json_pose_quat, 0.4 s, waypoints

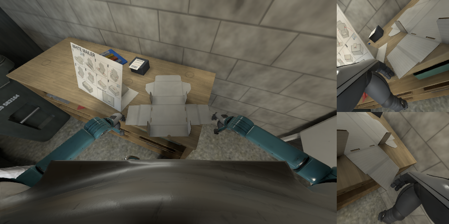R 372 -286 15, -6 -3 -100, 100 1 -6, 73, tips 15 3 124, 21 91 126, 4 91 126. L 364 282 16, -5 4 -100, -100 -1 5, 72, tips 15 -3 125, 21 -90 125, 4 -90 125. Base. Head 0 60. Camera 96 0 641, 51 0 -86, 0 -100 0
{"right": {"position": [0.372, -0.286, 0.015], "rotation": [0.008, -0.703, -0.710, 0.032], "gripper": 0.073, "thumb": [0.015, 0.003, 0.124], "index": [0.021, 0.091, 0.126], "middle": [0.004, 0.091, 0.126]}, "left": {"position": [0.364, 0.282, 0.016], "rotation": [0.004, 0.712, -0.702, -0.033], "gripper": 0.072, "thumb": [0.015, -0.003, 0.125], "index": [0.021, -0.090, 0.125], "middle": [0.004, -0.090, 0.125]}, "base": [0.000, 0.000, 0.000], "head": [0.002, 1.040]}

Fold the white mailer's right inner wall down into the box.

{"right": {"position": [0.372, -0.277, 0.021], "rotation": [0.018, -0.701, -0.712, 0.021], "index": [0.021, 0.091, 0.125]}, "left": {"position": [0.364, 0.270, 0.021], "rotation": [0.021, 0.710, -0.704, -0.023], "gripper": 0.073, "index": [0.022, -0.090, 0.125], "middle": [0.004, -0.091, 0.125]}}
